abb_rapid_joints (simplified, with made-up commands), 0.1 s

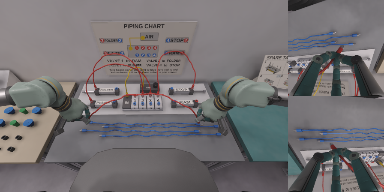R joints 84 65 -98 134 98 -86 34, 383 -259 168, 16 12 -98, 46 87 19, 0, tips 0 -2 146, 7 4 148, -7 4 147. L joints 88 67 -102 134 97 -83 23, 382 263 170, 17 -14 -98, -30 94 -19, 0, tips 0 5 144, 8 -1 147, -7 -2 147. Torso joints 459. Base. Head 0 50. Camera 102 0 671, 64 0 -77, 0 -100 0
T_ROB_R: MoveAbsJ [84.1,65.2,-97.6,134.1,97.6,-86.1,34.4], v10, fine, tool0;
T_ROB_R: g_MoveTo 0.0;
T_ROB_R: Set_thumb [0.0,-2.3,145.6];
T_ROB_R: Set_index [7.2,4.1,147.6];
T_ROB_R: Set_middle [-7.0,4.2,147.2];
T_ROB_L: MoveAbsJ [87.9,66.6,-101.8,134.4,96.8,-82.7,22.6], v10, fine, tool0;
T_ROB_L: g_MoveTo 0.0;
T_ROB_L: Set_thumb [0.0,5.0,143.6];
T_ROB_L: Set_index [7.7,-1.2,146.6];
T_ROB_L: Set_middle [-6.8,-1.6,147.1];
Set_torso [459.5];
Set_base [0.0,0.0,0.0];
Set_head [0.0,50.1];

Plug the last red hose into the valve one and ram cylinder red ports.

T_ROB_R: MoveAbsJ [78.5,74.6,-93.3,131.8,92.9,-69.8,22.2], v400, fine, tool0;
T_ROB_R: g_MoveTo 44.6;
T_ROB_R: Set_thumb [0.0,24.0,125.3];
T_ROB_R: Set_index [-29.1,-17.0,111.9];
T_ROB_R: Set_middle [28.9,-16.7,112.6];
T_ROB_L: MoveAbsJ [82.6,65.1,-98.2,135.7,87.9,-71.5,27.7], v300, fine, tool0;
T_ROB_L: g_MoveTo 35.8;
T_ROB_L: Set_thumb [0.0,-16.0,128.6];
T_ROB_L: Set_index [-26.3,14.8,115.6];
T_ROB_L: Set_middle [28.2,16.4,114.1];
